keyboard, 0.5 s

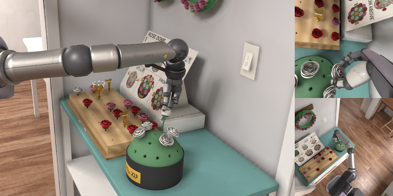R 75 463 1015, -20 88 -42, 26 47 84, 35, tips 13 13 105, 20 59 106, 6 61 106, -8 36 47. Base. Camera 1503, 1 39 92, 100 -3 0

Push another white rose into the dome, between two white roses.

> a2 f11 s5 x15
